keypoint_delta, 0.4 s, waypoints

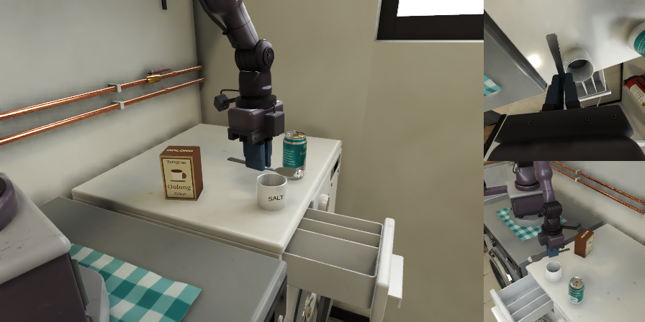R 23 236 541, 3 100 -2, 64 0 77, 7. Camera 338, -1 40 92, 100 3 0

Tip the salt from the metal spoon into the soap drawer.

R512525459510500504492500499
